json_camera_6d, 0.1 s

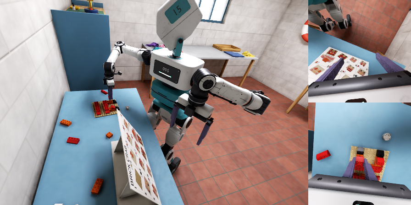R -356 -49 1201, -12 80 58, 41 57 -71, 30. L 136 131 645, -12 81 58, 75 46 -48, 128. Base. Camera 1533, 12 -81 -58
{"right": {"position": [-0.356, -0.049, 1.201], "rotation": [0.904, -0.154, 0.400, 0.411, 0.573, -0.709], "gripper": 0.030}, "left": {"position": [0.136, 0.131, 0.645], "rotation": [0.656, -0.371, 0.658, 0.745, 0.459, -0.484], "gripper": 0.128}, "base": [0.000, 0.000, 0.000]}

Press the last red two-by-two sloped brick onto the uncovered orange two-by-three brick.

{"right": {"position": [-0.356, -0.049, 1.201], "rotation": [0.904, -0.154, 0.400, 0.411, 0.572, -0.709], "gripper": 0.000}, "left": {"position": [0.136, 0.131, 0.645], "rotation": [0.655, -0.371, 0.658, 0.745, 0.459, -0.484], "gripper": 0.128}, "base": [0.000, 0.000, 0.000]}
